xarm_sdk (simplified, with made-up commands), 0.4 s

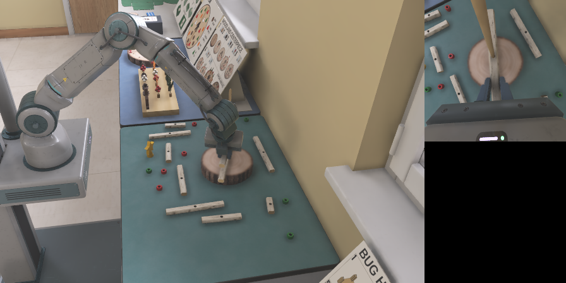R 619 -119 110, 14 38 -92, 93 -36 -1, 20. Camera 384 -1112 910, 15 79 -59, 98 -18 2
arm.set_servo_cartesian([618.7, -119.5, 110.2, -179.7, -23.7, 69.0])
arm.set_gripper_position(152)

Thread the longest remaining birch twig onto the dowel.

arm.set_servo_cartesian([618.3, -119.0, 83.7, -179.8, -23.7, 69.0])
arm.set_gripper_position(245)
